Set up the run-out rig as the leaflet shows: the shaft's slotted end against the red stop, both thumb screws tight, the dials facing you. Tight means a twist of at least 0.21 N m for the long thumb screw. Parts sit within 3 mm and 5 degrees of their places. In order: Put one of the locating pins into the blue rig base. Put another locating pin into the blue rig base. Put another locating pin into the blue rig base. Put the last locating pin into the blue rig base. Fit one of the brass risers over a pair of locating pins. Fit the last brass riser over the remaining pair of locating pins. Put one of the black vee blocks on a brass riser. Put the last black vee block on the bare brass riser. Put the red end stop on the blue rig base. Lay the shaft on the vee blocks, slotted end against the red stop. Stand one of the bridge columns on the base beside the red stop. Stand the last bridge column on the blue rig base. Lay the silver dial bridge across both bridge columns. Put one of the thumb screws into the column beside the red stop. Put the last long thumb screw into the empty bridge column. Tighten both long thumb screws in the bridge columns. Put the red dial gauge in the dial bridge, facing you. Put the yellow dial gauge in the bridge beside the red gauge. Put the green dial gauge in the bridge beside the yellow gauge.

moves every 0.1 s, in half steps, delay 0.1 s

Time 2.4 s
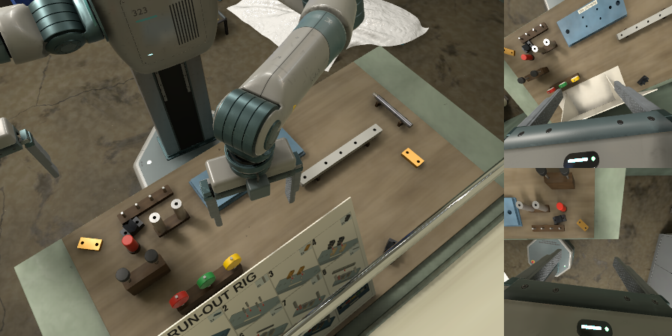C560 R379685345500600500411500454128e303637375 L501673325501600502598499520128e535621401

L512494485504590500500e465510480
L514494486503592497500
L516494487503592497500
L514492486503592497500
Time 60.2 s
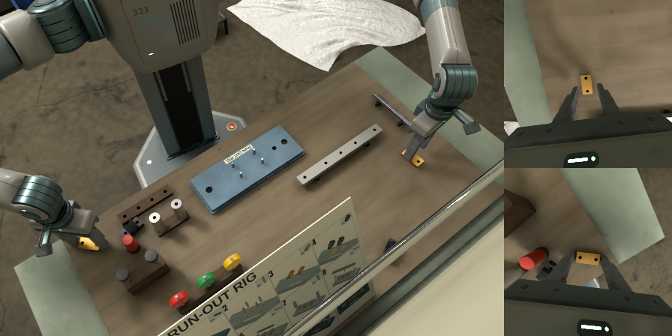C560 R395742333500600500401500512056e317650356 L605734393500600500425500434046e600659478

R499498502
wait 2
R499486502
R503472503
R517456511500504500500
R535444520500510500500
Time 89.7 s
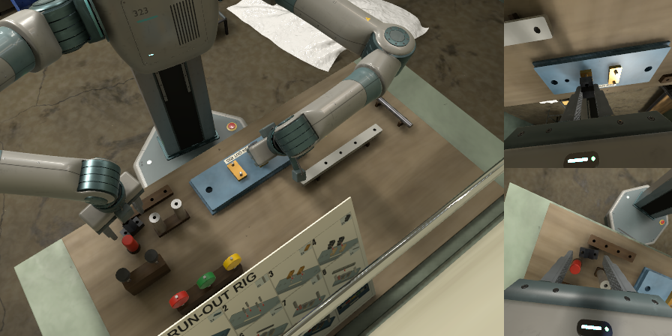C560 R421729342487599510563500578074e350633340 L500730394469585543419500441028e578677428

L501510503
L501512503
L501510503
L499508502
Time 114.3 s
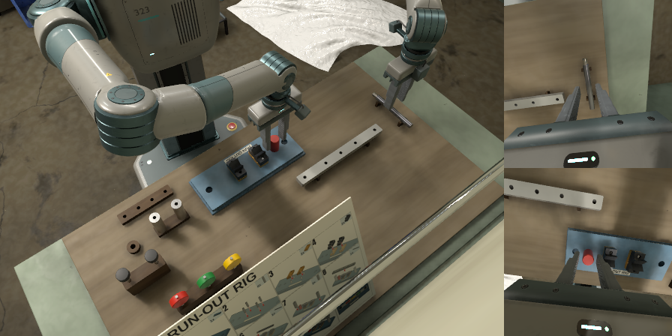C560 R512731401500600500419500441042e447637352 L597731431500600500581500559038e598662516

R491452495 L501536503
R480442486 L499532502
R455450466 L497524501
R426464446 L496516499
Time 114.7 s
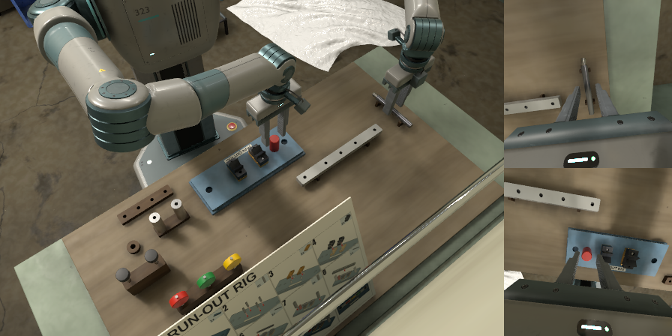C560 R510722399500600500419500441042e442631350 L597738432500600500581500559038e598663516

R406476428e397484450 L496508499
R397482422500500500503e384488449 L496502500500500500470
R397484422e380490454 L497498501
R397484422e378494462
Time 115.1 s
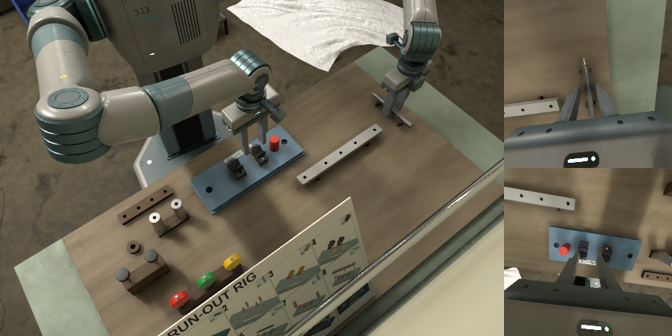C560 R493718386501600500419501441045e421628340 L597739431500600500581500559021e598664516

R398484420e374498467
R396484420e373500475
R397484422e372502481
R397484422e369502489
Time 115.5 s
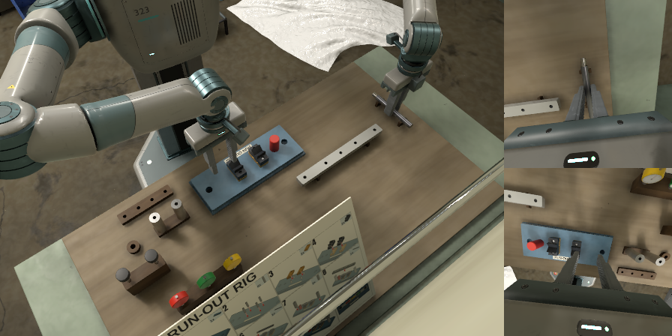C560 R475715371501600500419501441045e397628335 L597739431499600500581500559015e598664516

R397484422e371508496
R397484422e373508503
R401486424e379512507
R405486425e388512513
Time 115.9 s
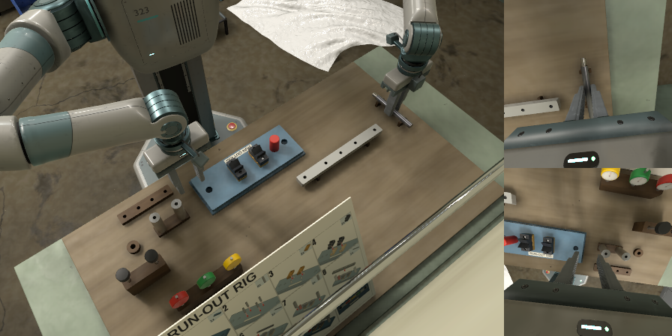C560 R457713357501600500419501441045e372629335 L597739431499600500581500559015e598664516

R417490436
R434496449
R458506469
R478514485
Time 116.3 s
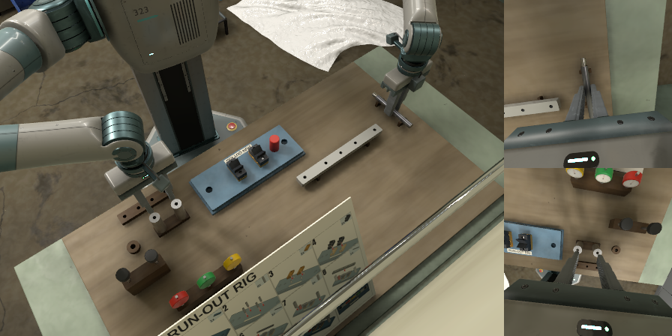C560 R443712345501600500419501441045e358632338 L597739431500600500581500559015e598664516

R491512496
hold
hold
hold
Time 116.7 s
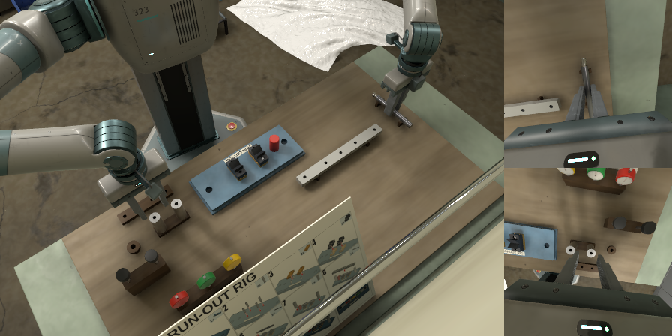C560 R441714344500600500419500441045e357633338 L597739431499600500581500559015e598664516

hold
L497486501
L496472500
L485458494501506498500
L468454488500514500500
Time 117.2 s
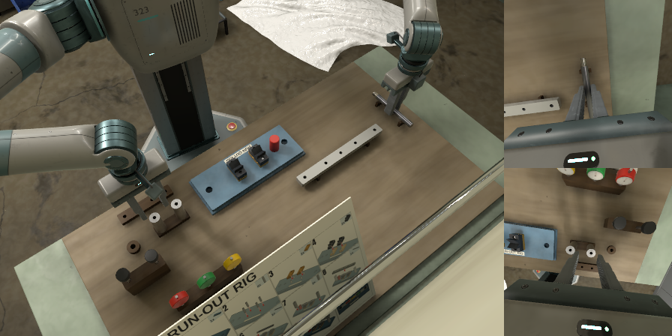C560 R441714344500600500419500441045e357633338 L597737431500600500581500559015e598663516

L441456475500526500500
L419464467500534500500
L404472459500540500500
L399478457500542500500
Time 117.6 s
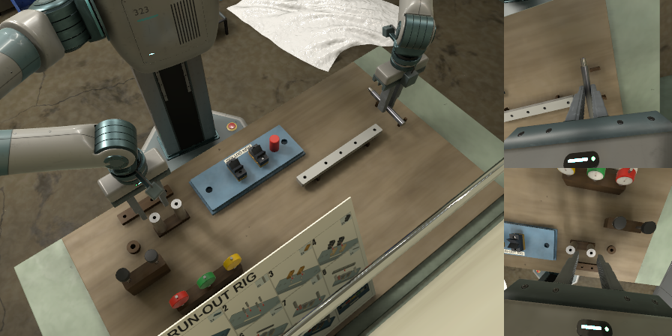C560 R441713344500600500419500441045e357633338 L586730426500600500590500544015e599663509

L398482459500544500500e510498424
L396482458500544500500
L397482461499544502500
L397482461499544502500
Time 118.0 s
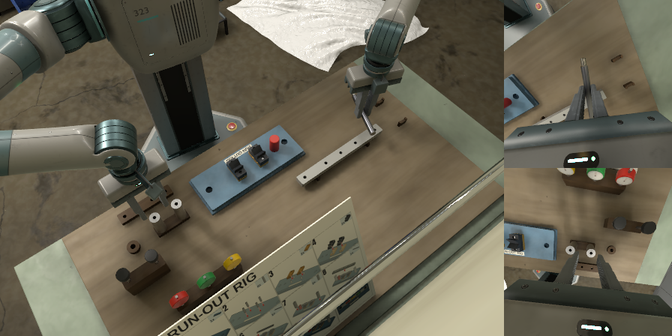C560 R441714344500600500419500441045e357633338 L568727418501600500598499518015e601663495

L398482459499544502500
L396482458500544500500
L396482458500544500500
L398482459500544500500
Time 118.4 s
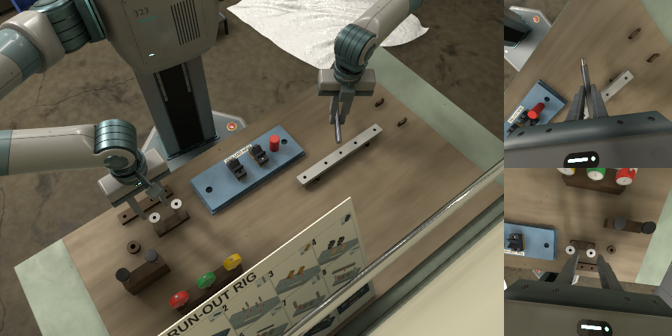C560 R441714344500600500419500441045e357633338 L549724411500600500599500490015e600663476

L398484459499544502500e475494387
L398484459499542502500e468494387
L398486459500542500500e460492382
L398488459500544500500e454496384
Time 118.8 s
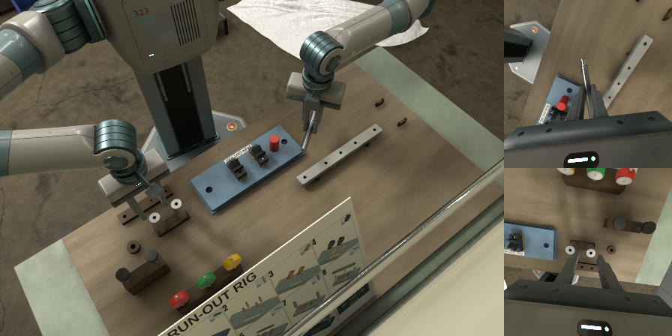C560 R441713344500600500419500441045e357633338 L531722403500600500593500463015e594662454

L398492459500544500500e447500386
L398494459499544502500e443500392
L398496459499544502500
L401496462499542502500
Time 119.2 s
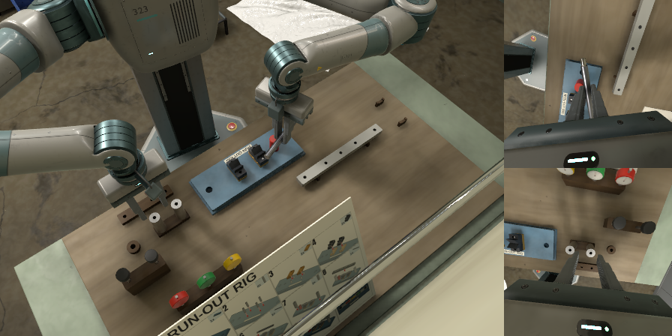C560 R441714344500600500419500441045e357633337 L512721395500600500579500438015e584662434

R499498502 L408498465499538502500
L422504470497534501500
L446516479497524501500
L470526489498514499500
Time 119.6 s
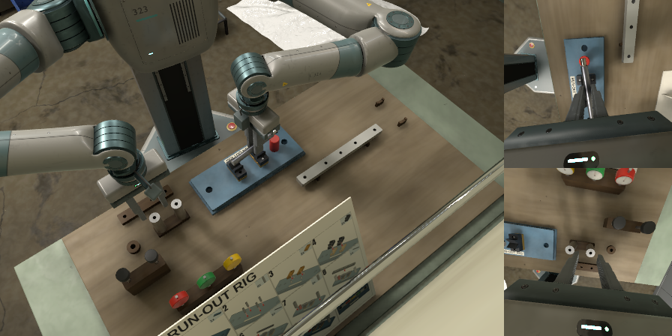C560 R441714344500600500419500441045e357633337 L496721388500600500562500421015e573663420

L488528498
L497522501
hold
hold
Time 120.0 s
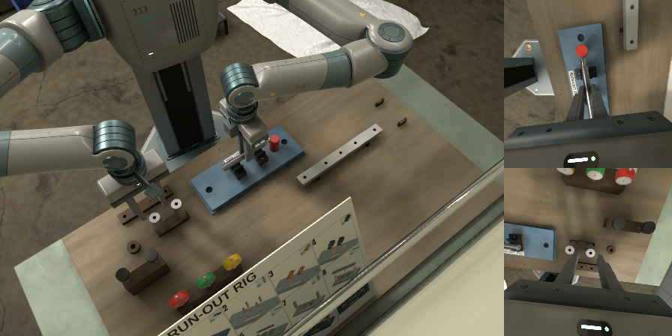C560 R441714344500600500419500441045e357633337 L494726387501600500559500419015e571666419

L499498502
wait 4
L503498503
hold
hold
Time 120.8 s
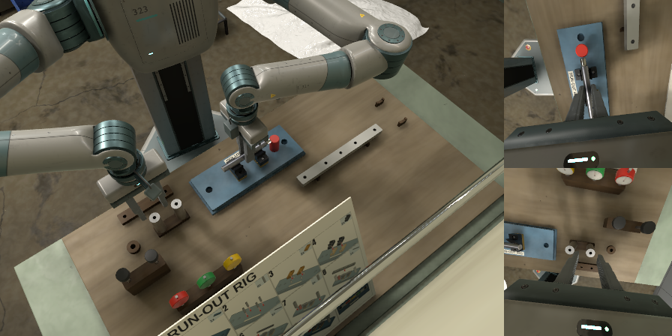C560 R441714344500600500419500441045e357633338 L494727387500600500559500419015e572666419

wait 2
L499500502
L499504502
L497508501
L497508501
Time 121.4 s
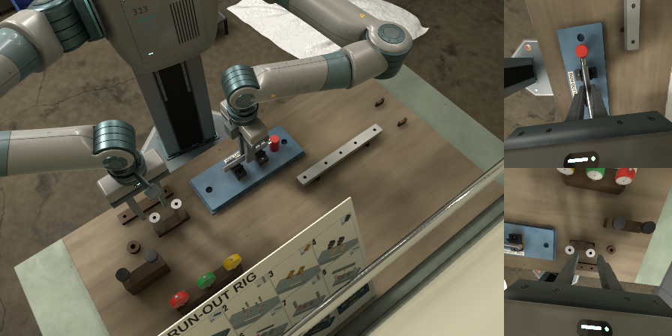C560 R441714344500600500419500441045e357633337 L494728387501600500559500419015e572667419

L497508501
L497508501
L501506503
L503502503
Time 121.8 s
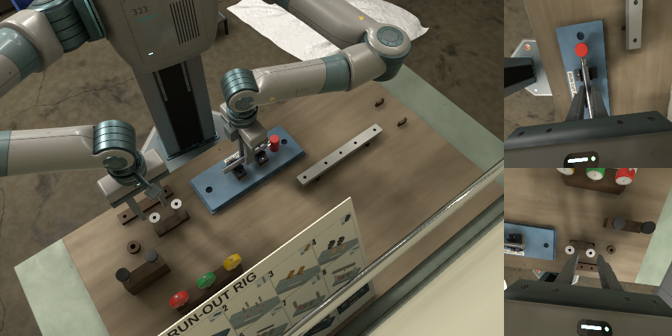C560 R441714344500600500419500441045e357633337 L493730387500600500559500419015e571668419

L504500506
L502500505
L503502503
L501502503
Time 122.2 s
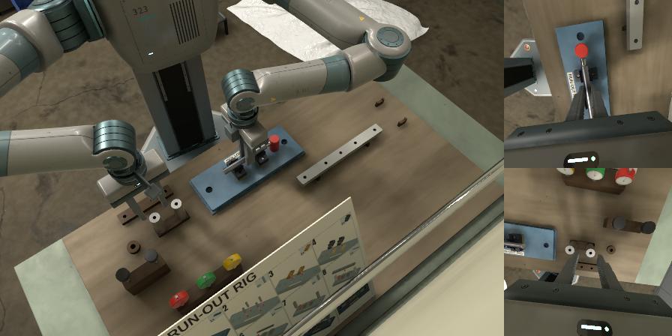C560 R441714344500600500419500441045e357633337 L494730387501600500559499419015e572668419

hold
hold
L501498503
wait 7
R502488505 L501498503500500500515
R507480509 L499496502
R528484521 L499488502
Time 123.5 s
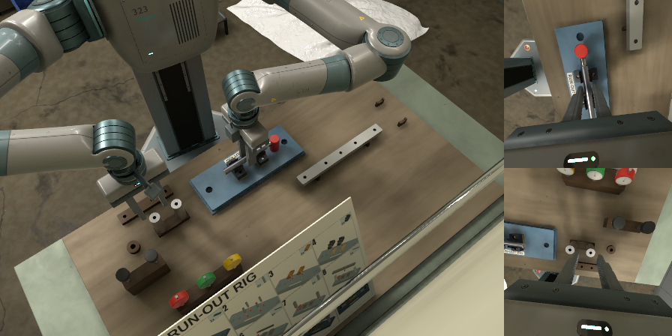C560 R441712344500600500419500441045e357632338 L494730387501600500559500419030e572669419

R545498534 L501476503
R551512539 L507458505
R545520534 L520446510
R529522524 L549454519
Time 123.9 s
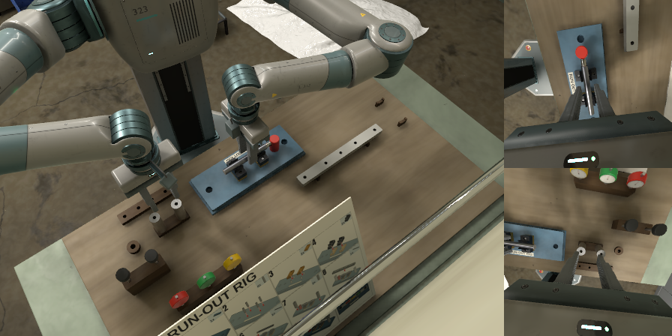C560 R449714350500600500419500441045e367632335 L495724388500600500559500419030e573664420

R514518514e521506495 L581472529
R504510506 L605490538
L617496542500500500517
L618498543
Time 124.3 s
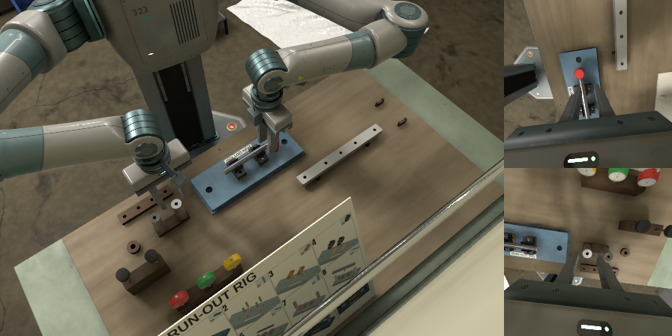C560 R451716352500600500419500441045e369632335 L512721393500600500559500419047e585663436

L619500541
L619502541
L619502541
L619502541
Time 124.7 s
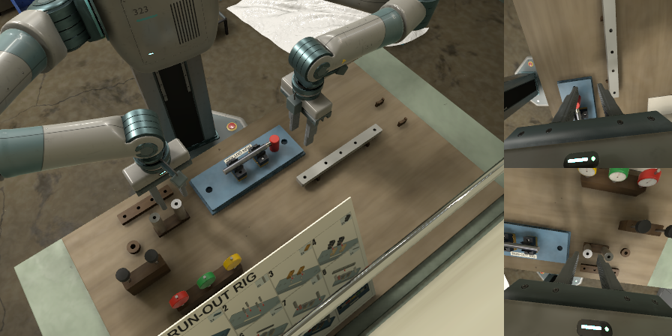C560 R451716352500600500419500441045e369632335 L534721401500600500559500419047e596663459

L619502541e527494613
L619502541e522494611
L617502541e516494605
L617502541500500500500e509496595
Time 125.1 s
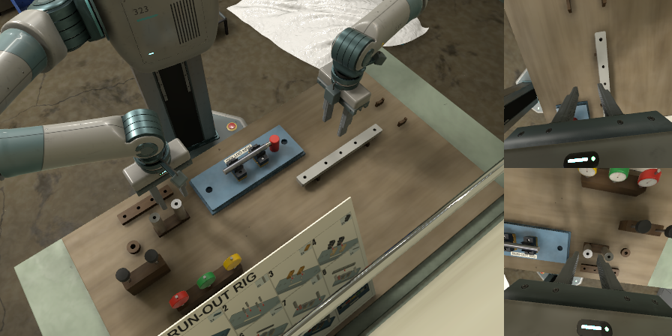C560 R451716352500600500419500441045e369632335 L557722408500600500559500419047e600662481

L617502541e503496587
L614502539
L607504539
L590506532
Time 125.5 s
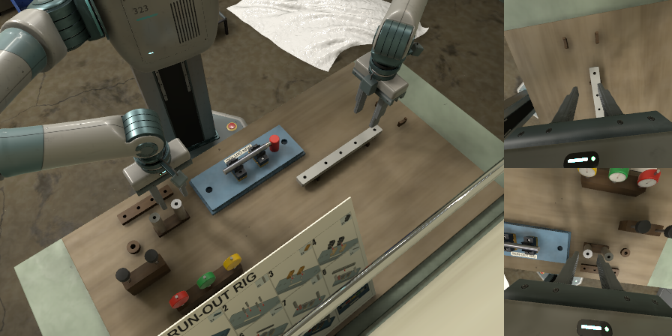C560 R451716352500600500419500441045e369632335 L578723415499600500558500419047e601662497

L570508525
L541512516
L521514508
L506510502
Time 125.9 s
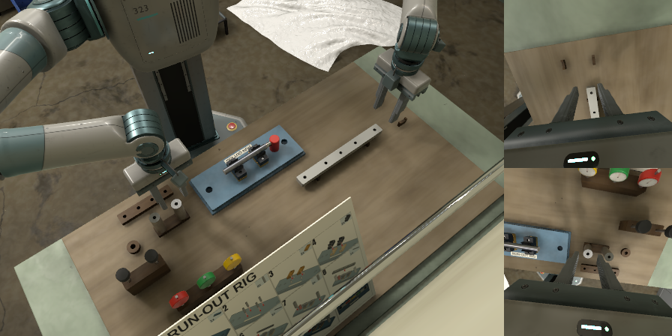C560 R451716352500600500419500441045e369632335 L588725418499600500558500419047e600662503

L499504502
hold
hold
L497498501
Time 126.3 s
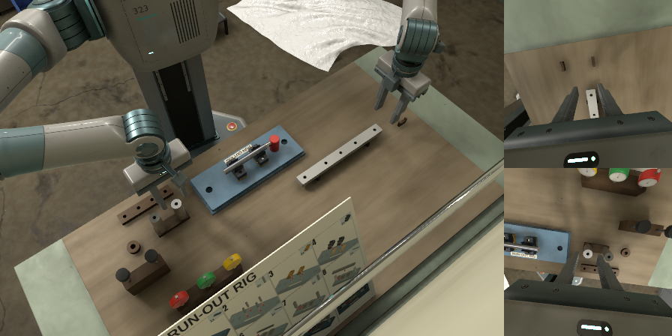C560 R451716352500600500419500441045e369632335 L588726418500600500559500419047e600662503

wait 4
L494496500
hold
hold
hold
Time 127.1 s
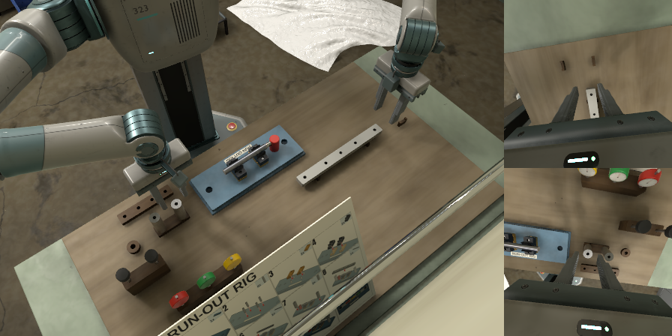C560 R451716352500600500419500441045e369632335 L588726418500600500559500419047e600662503

R497508501
R497518501
R499530502
R499536502
R497538501
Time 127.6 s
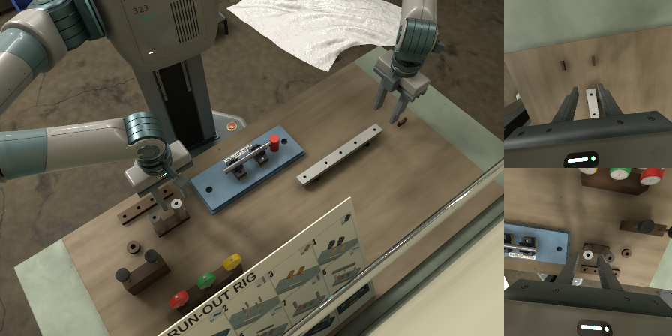C560 R451720352500600500419500441045e370635334 L588726418500600500559500419047e600662503

R497536501
R497530501
R497520501
R497510501
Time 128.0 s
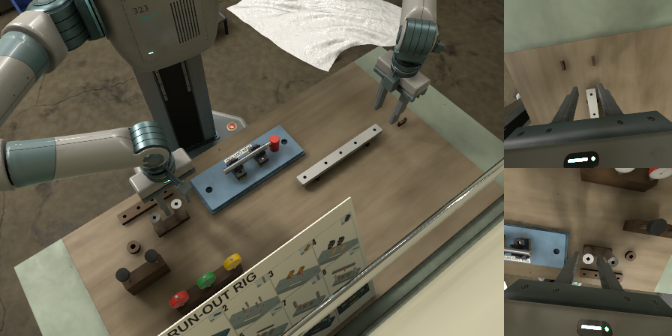C560 R451726352500600500419500441045e371639333 L588726418500600500559500419047e600662503

R497504501
hold
hold
R497498501500500500471
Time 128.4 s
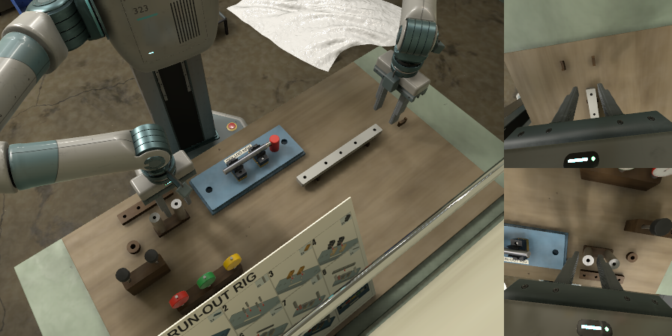C560 R451728352500600500419500441045e371639333 L588726418500600500559500419047e600662503

hold
hold
hold
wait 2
R498486499
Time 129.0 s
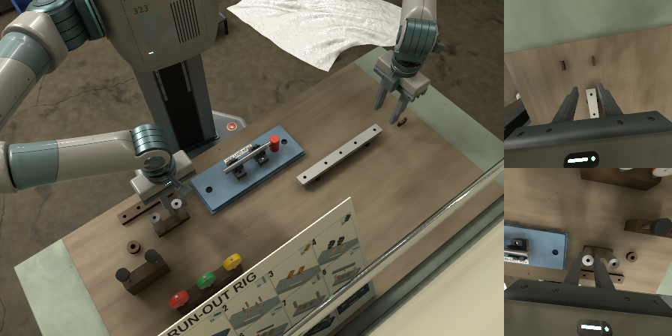C560 R451728352500600500419500441026e371639333 L588726418500600500559500419047e600662503

R499472502
R501454503
R503446508e508468507
R520444520499500502500e532460506
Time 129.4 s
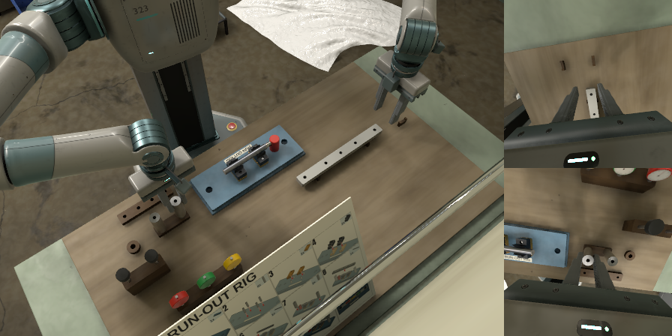C560 R452721352500600500419500441026e371635334 L588726418500600500559500419047e600662503

R542446535496500505500e565456503
R565450553495500507500e603454505
R580452565495500509500e627452510
R588454572493500508500e637452518
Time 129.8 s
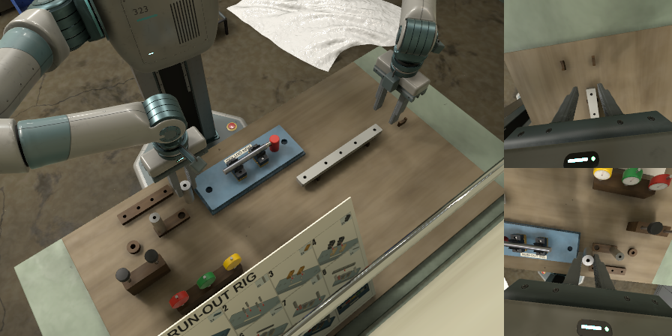C560 R462712360496600497419495441026e387627335 L588726418500600500559500419047e600663503

R591458576493500506500e638460525
R592468578496500505500e633468532
R592478578e629478537
R594488579e624488539
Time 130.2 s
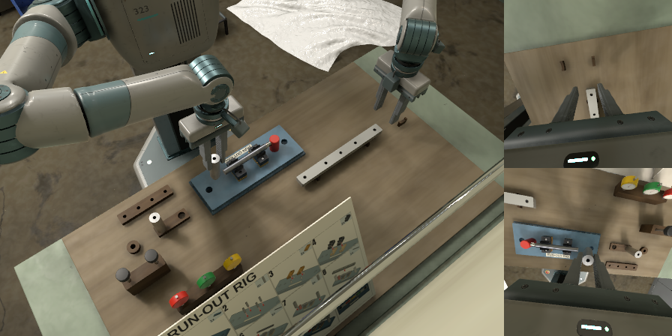C560 R480706374491599494420490441026e412620340 L588726418500600500559500419047e600663503

R596492579e620494544
R597496582
R597496582
R598496580
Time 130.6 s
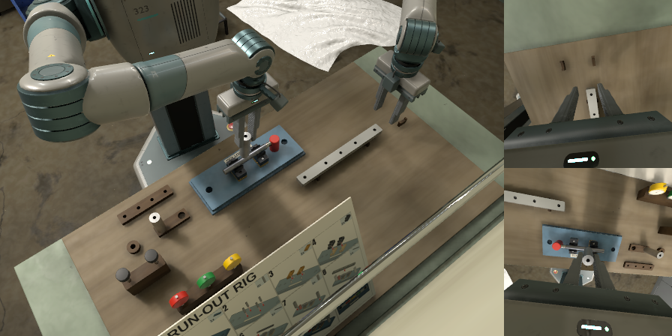C560 R498706389491599494420489441026e434619349 L588726418500600500559500419047e600662502

R596498579
R589508575e599510566
R578520566e588516561
R557538547e567528543
